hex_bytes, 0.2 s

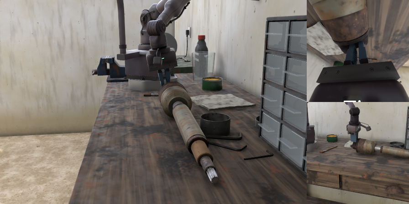R 36 191 1018, 15 98 9, -99 15 -6, 9. Camera 1169, -1 25 97, 100 2 0

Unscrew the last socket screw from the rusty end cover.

7FC8127FEA067F980ABED
